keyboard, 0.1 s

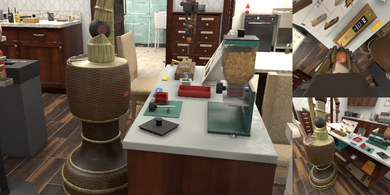R 280 223 1955, 0 100 0, -81 0 -58, 31. Base. Camera 1241, 0 33 94, 100 0 0

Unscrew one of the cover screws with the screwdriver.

> a1 s1 e11 x30
